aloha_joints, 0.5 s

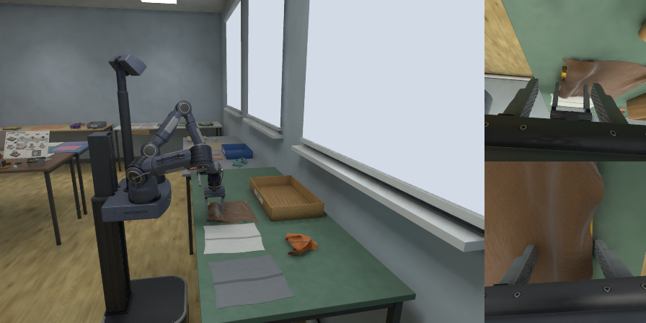R joints 21 65 46 108 -80 63 -17, 422 -86 24, -1 0 -100, -100 -2 1, 77. L joints 1 37 -16 118 50 43 -145, 390 120 100, 1 -68 -73, 100 2 0, 70. Torso joints 595. Base. Camera 312 -1622 688, 17 95 -25, 99 -17 0
[0.009, 0.642, -0.273, 2.065, 0.878, 0.754, -2.533, 0.64, 0.364, 1.141, 0.811, 1.886, -1.404, 1.098, -0.290, 0.70, 0.595, 0.000, 0.000, 0.000]

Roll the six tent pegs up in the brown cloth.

[0.009, 0.643, -0.273, 2.065, 0.878, 0.754, -2.533, 0.64, 0.364, 1.147, 0.801, 1.898, -1.417, 1.088, -0.273, 0.63, 0.595, 0.000, 0.000, 0.000]
